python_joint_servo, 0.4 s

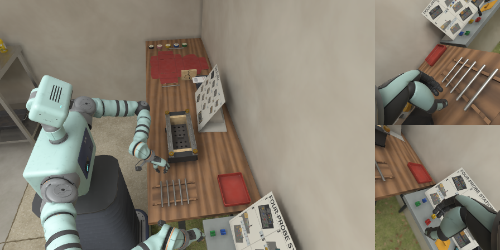R joints 65 90 -74 108 89 -45 37, 489 -354 1050, 0 0 -100, 96 28 0, 33, tips 13 17 105, 20 62 105, 5 62 106. L joints 62 34 -74 123 68 -116 129, 383 28 980, 0 1 -100, -100 9 1, 17, tips 12 -25 104, 18 -54 105, 4 -54 105. Torso joints 342. Base. Camera 430 -666 2026, 9 69 -72, 99 -13 0
right.servo_j([1.135, 1.565, -1.297, 1.886, 1.562, -0.779, 0.650])
right.gripper.move(0.033)
right.move_thumb(0.013, 0.017, 0.105)
right.move_index(0.020, 0.062, 0.105)
right.move_middle(0.005, 0.062, 0.106)
left.servo_j([1.080, 0.602, -1.285, 2.154, 1.181, -2.028, 2.248])
left.gripper.move(0.017)
left.move_thumb(0.012, -0.025, 0.104)
left.move_index(0.018, -0.054, 0.105)
left.move_middle(0.004, -0.054, 0.105)
torso.move(0.342)
base.move(0.000, 0.000, 0.000)

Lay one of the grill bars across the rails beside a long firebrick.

right.servo_j([1.137, 1.565, -1.296, 1.888, 1.562, -0.780, 0.652])
right.gripper.move(0.032)
right.move_thumb(0.013, 0.017, 0.104)
right.move_middle(0.005, 0.061, 0.105)
left.servo_j([1.059, 0.349, -1.360, 1.823, 1.029, -1.945, 2.267])
left.move_thumb(0.012, -0.024, 0.105)
left.move_index(0.018, -0.054, 0.106)
